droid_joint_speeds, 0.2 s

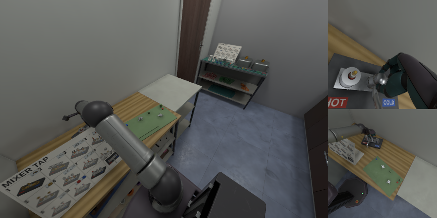R joints -4 59 -6 57 4 27 2, 793 20 105, 1 0 -100, 100 -4 1, 12, tips 11 28 125, 18 67 125, 6 45 69, -10 42 62, -22 41 56. Torso joints 685. Base. Camera -3 90 756, 46 -56 -68, -77 -64 0

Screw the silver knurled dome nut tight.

[0.00, 0.00, 0.00, 0.00, 0.00, 0.00, 0.00, 1.00, -0.014, -0.070, 0.019, -0.010, 0.067, 0.019, 0.000, 0.000, 0.000, 0.000, 0.000, 0.000, 0.000, 0.000, 0.000, 0.000, 0.000, 0.000, 0.00]
